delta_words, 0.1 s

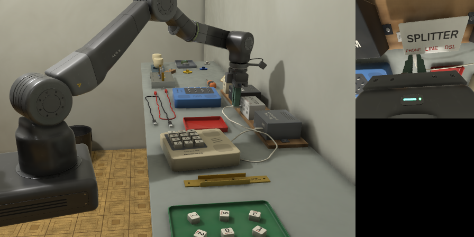R 218 390 1307, -3 100 0, 10 0 -99, 11. Base. Camera 1242, 0 33 94, 100 0 0

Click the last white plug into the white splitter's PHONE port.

R right 2 tipaway 0 close 11 B500500500
